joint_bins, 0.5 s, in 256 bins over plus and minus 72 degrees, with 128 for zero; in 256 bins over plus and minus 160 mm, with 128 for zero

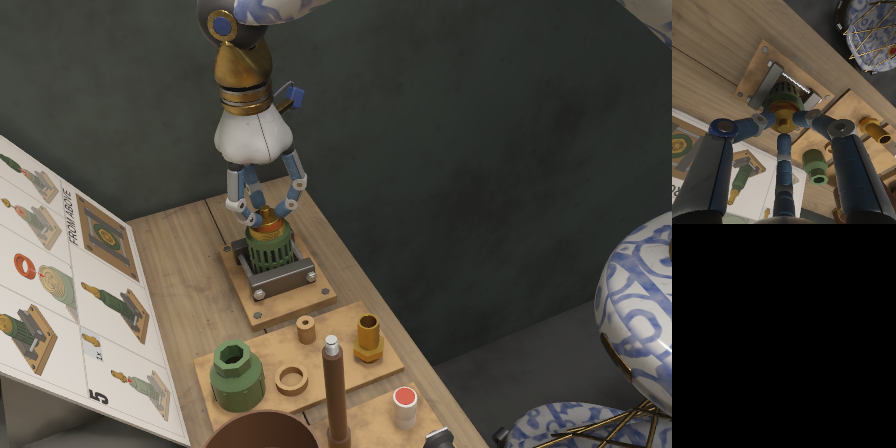R joints 24 45 1 71 -1 64 -130, 583 -227 127, 0 -1 -100, -31 95 -1, 24, tips 0 -20 147, 17 10 147, -18 10 147. Torso joints 475. Base. Camera 593 383 580, -13 -77 -63, -98 20 -5

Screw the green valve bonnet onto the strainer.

124 124 129 125 127 134 124 90 128 117 128 138 133 128 118 134 128 128 128 128 128
